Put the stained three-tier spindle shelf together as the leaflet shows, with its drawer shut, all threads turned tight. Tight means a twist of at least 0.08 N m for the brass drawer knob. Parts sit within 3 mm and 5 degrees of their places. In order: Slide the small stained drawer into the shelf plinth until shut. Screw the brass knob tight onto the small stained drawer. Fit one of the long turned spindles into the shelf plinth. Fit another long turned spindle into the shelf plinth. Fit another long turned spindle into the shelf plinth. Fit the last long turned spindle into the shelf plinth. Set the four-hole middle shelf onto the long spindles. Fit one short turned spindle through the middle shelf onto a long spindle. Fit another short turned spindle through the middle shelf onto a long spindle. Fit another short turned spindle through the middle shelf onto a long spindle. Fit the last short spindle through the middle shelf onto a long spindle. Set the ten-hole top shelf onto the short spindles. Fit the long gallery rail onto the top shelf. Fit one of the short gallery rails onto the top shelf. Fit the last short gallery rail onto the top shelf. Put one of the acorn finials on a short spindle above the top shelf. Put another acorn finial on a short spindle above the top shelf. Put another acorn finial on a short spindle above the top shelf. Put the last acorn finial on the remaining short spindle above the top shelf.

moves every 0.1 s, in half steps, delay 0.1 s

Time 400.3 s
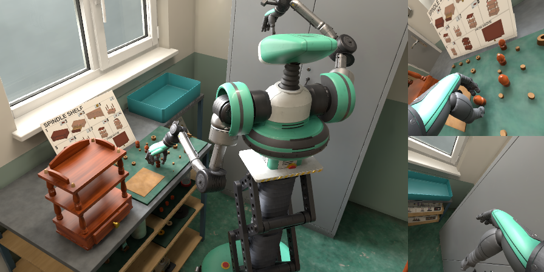C535 R584639674500600499472501596096t515488623i521606624m504606625r487607622l472604602e655633614 L453771578500600500600500502034t515478624i523429626m507429625r490460566l478461559e515729501

L500500500
hold
Lt500497500i500504500m500503500
Lt500495500i500506500m500505500
Lt500495500i500506500
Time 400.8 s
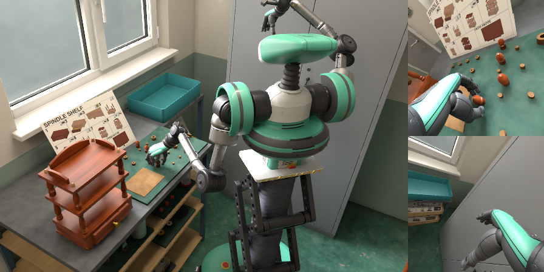C535 R584639674500600499472501596096t515488623i521606624m504606625r487607622l472604602e655633614 L453771578500600500600500501028t515475624i523432626m507432625r490460566l478461559e515729501

Lt500496500i500506500m500505500
Lt500496500i500506500m500505500
Lt500496500i500506500m500505500
Lt500496500i500507500m500505500
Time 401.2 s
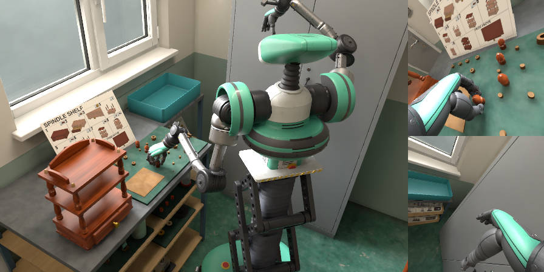C535 R584639674500600499472501596096t515488623i521606624m504606625r487607622l472604602e655633614 L453771578500600500600500501018t515471624i524439626m507437625r490460566l478461559e515729501

Lt500501500i500502499m500505500
Lt500499500i500503499m500501500
Lt500493498i499504498m499501499
Lt501489498i499505499m499501499r500500497l501499498
